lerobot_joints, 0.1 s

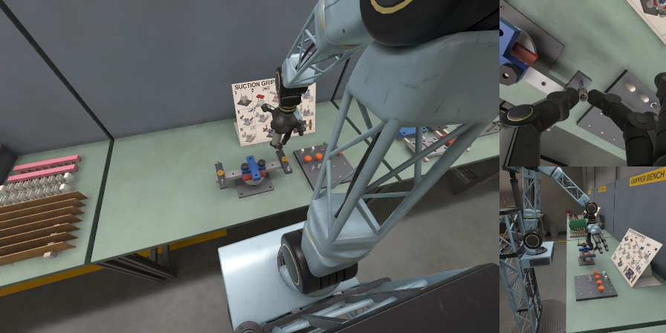R joints 1 4 -11 131 -3 43 47, 490 -102 174, 3 -5 -100, 54 -84 6, 8, tips 0 -16 175, 30 100 175, 0 15 178, -30 99 175. Torso joints 463. Base. Head -17 54. Camera 10 182 755, 56 -17 -81, -29 -96 0
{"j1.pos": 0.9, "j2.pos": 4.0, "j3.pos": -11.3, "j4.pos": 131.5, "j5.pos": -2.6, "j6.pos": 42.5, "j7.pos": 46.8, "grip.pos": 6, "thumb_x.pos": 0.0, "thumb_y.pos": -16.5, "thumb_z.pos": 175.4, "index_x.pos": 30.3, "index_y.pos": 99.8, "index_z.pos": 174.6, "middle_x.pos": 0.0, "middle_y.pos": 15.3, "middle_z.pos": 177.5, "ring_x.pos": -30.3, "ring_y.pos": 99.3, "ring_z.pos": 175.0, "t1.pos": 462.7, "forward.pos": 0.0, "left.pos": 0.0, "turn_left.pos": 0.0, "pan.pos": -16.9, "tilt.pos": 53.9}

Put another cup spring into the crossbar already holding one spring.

{"j1.pos": 0.9, "j2.pos": 4.3, "j3.pos": -11.3, "j4.pos": 131.9, "j5.pos": -2.5, "j6.pos": 41.8, "j7.pos": 46.7, "grip.pos": 0, "thumb_x.pos": 0.0, "thumb_y.pos": -7.6, "thumb_z.pos": 172.1, "index_x.pos": 30.3, "index_y.pos": 99.4, "index_z.pos": 174.8, "middle_x.pos": 0.0, "middle_y.pos": 1.4, "middle_z.pos": 172.1, "ring_x.pos": -30.3, "ring_y.pos": 99.1, "ring_z.pos": 175.1, "t1.pos": 462.7, "forward.pos": -0.1, "left.pos": 0.0, "turn_left.pos": 0.0, "pan.pos": -16.9, "tilt.pos": 53.9}
